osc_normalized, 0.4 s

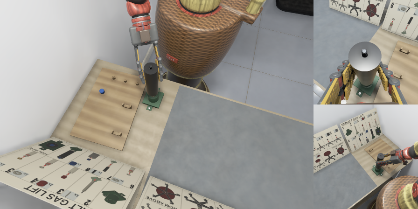R 375 20 183, 44 52 -73, 76 -65 0, 49. Camera 653 258 752, -32 -25 -92, -59 81 -1

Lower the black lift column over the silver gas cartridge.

[0.000, 0.000, 0.000, 0.000, 0.000, 0.000, 0.04]
